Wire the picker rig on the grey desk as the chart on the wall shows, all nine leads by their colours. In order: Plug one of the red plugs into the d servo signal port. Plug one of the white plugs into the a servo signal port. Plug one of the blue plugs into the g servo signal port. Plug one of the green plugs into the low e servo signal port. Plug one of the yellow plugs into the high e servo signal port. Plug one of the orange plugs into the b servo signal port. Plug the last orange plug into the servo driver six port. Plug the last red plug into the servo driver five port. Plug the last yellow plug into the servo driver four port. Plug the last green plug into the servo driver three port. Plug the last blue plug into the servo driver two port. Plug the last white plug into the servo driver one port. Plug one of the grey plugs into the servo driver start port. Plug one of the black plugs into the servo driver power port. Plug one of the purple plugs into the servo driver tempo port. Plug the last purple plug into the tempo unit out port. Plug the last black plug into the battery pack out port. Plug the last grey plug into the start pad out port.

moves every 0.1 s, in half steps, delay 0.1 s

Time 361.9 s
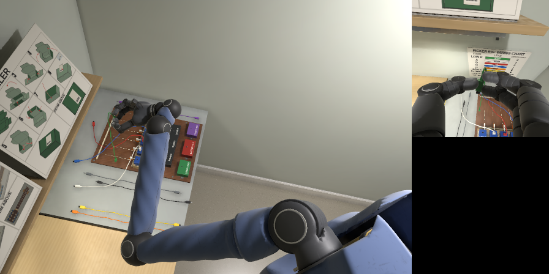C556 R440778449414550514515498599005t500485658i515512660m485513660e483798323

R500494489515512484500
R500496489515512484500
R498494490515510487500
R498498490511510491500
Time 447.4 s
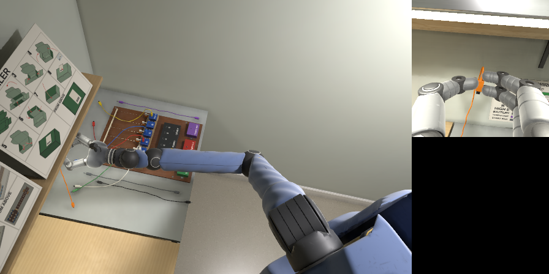C556 R393786419401505509509499600006t500485659i515512660m485514660e588802421

R492496612499494504500e494464530
R499498610499494504500e495466528
R503498609500496503500e494470527
R508498603500498503500e494472524
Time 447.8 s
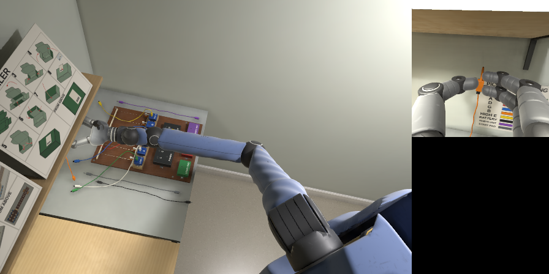C556 R392787440400502505505500600006t500485659i515512660m485514660e588797425

R511498594500498503500
R512496584
R512496576
R511498565500500500500e489478517
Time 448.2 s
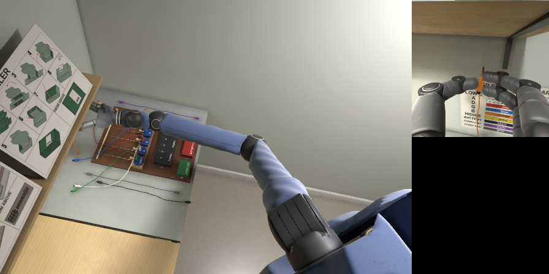C556 R394787461400501503503500600006t500485659i515512660m485514660e588790431

R511498556
R510496545
R508496535
R507496525
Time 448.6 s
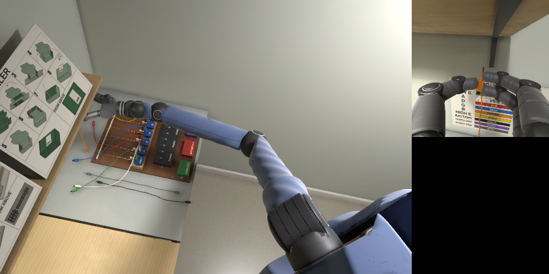C556 R395787472400501503503500600006t500485659i515512660m485514660e587787433

R505496518
hold
R503498500
hold
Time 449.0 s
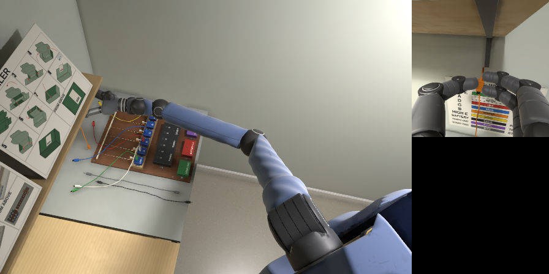C556 R396787475400501503503500600006t500485659i515512660m485514660e587786433

hold
hold
hold
hold
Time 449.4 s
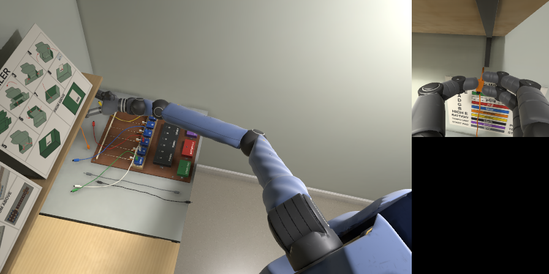C556 R396787475400501503503500600006t500485659i515512660m485514660e587787433

R503496497
hold
hold
R501496499500498500500
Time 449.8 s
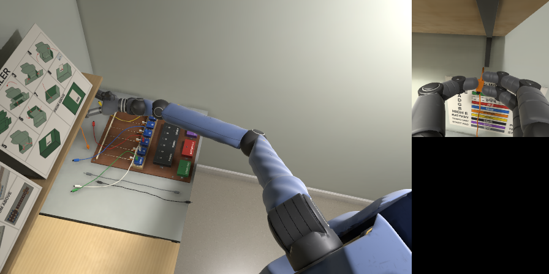C556 R396787474400501503503500600006t500485659i515512660m485514660e587787433

hold
hold
hold
hold
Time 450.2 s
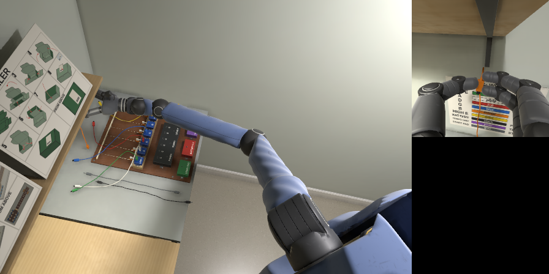C556 R396787474400501502502500600006t500485659i515512660m485514661e587786434

hold
R503496497
hold
hold
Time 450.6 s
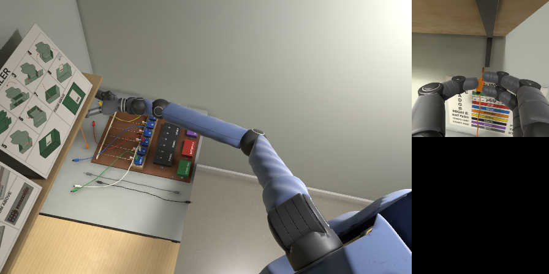C556 R396787474400501502502500600006t500485659i515512660m485514661e587786434

R496494499500500506500
R489492500500500508500
R484494499500500511500
R483492498500500511500
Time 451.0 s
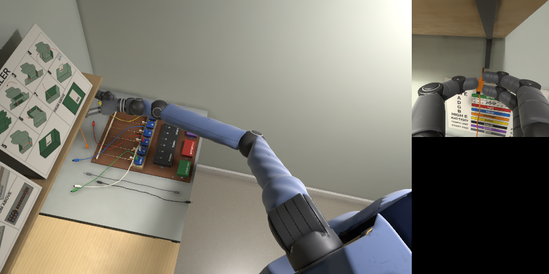C556 R394786475400496502502500600006t500485659i515512660m485514661e584789432

R486494498
R486494498500500506500e474498498
R487496499e475496501
R487496502e473498500
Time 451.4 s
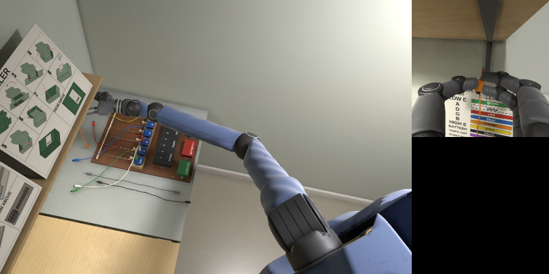C556 R390786475400492502502500600006t500485659i515512660m485514661e581790431

R486494501
R486494498
R486496498500500497500
R489500500500502494500
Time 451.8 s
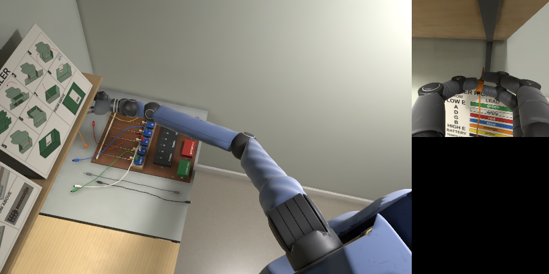C556 R387786475400492502502500600006t500485659i515512660m485514661e577789431

R494506500501502493500
R501514499500500492500
R506516500500500492500
R508518500500500492500
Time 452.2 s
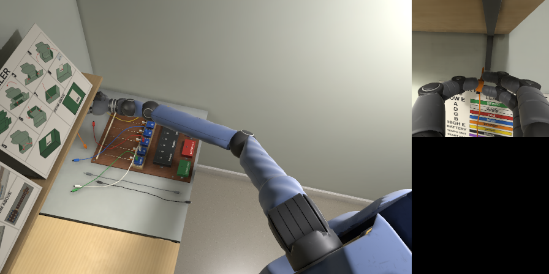C556 R386789475400498503503500600006t500485659i515512660m485514661e576787432

R511522500500500492500
R514526499501500493500
R524532503e508500500
R537538507501502499500e520506496
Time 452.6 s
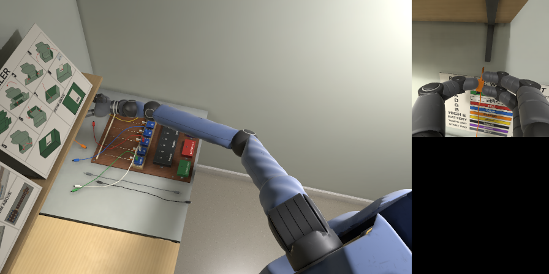C556 R388796476400502503503499600006t500485659i515512660m485514661e579787433

R559544513504502498500e537512493
R574548520507504498500e551514492
R590546529507504498500e561510493
R596544534507504498500e563506493
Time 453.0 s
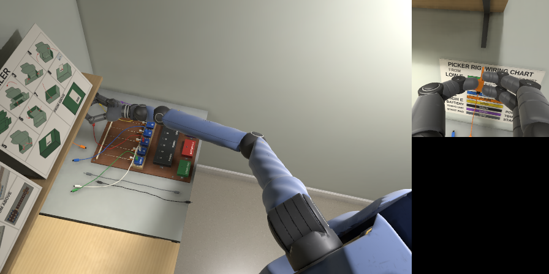C556 R403806481400504506505495600006t500485659i515512660m485514661e591789431

R599542540508504500500e563504493
R598542541508504500500e561502493
R598544544507504498500e556500492
R595544547507504498500e551500492
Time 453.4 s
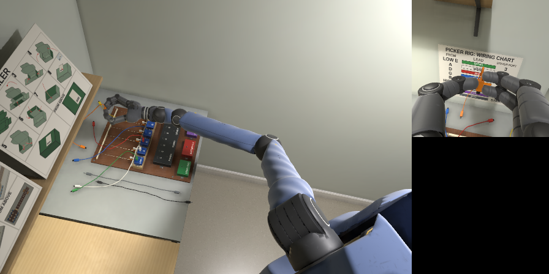C556 R424816490401505509508490599006t500485659i515512660m485514661e607789430

R592546547507504498500e544500491
R592548547507504498500e538500491
R588548546507504498500e532500492
R587556547507504498500e525504491
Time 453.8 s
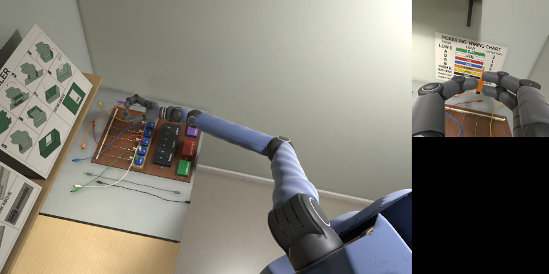C556 R444827501401506512511484598006t500485659i515512660m485514661e618789427

R582560543507504498500e518508489
R581568539507504498500e511510488
R571578533507504498500e498518485
R562586524507506498500e487524485
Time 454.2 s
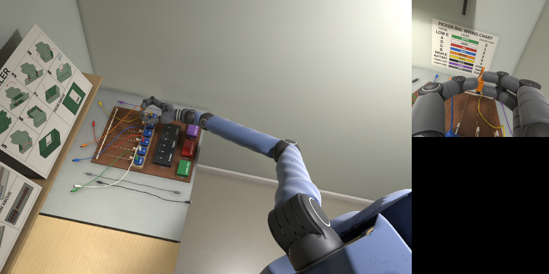C556 R461842510401506515513479597006t500485659i515512660m485514661e623791425

R542588514
R523580508504504498500
R504566501504502498500
R496550499
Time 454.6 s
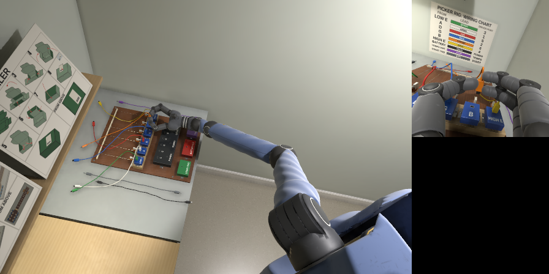C556 R467860513402506517516476596006t500485659i515512660m485514661e618797421

R493530496
R496516496
R498506496
hold
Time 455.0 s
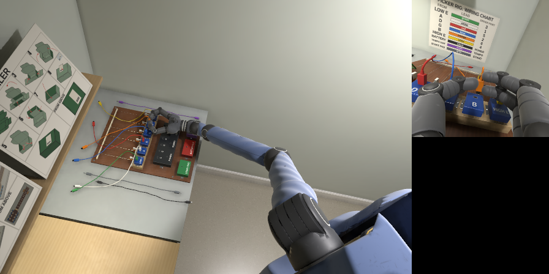C556 R466865513402506518516476596006t500485659i515512660m485514661e615799420

hold
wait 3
R497496497
hold
hold
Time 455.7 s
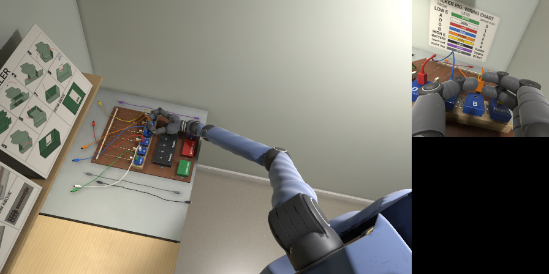C556 R465865513402506518516476596006t500485659i515512660m485514661e615799420

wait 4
R500498497
R500502497
R500504497
R500504497
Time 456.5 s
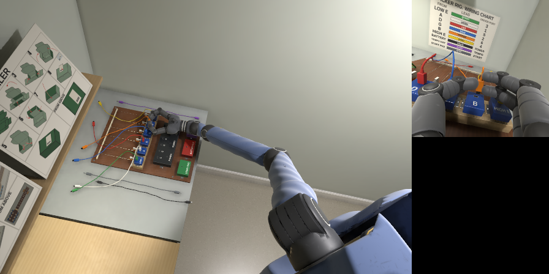C556 R466866513402506518516476596006t500485659i515512660m485514661e614799420

R501504496
R501506496
R501506496
R500504497
